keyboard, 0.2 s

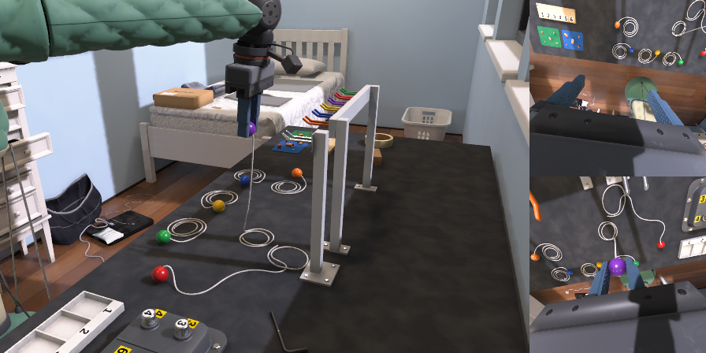R -34 227 792, -9 100 4, -39 0 -92, 28. L -44 -7 1199, 0 100 0, -48 0 -88, 110. Camera 488, 0 38 92, 100 1 0

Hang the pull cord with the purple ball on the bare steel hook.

R> d12 r22 s28 i2 j4 x28
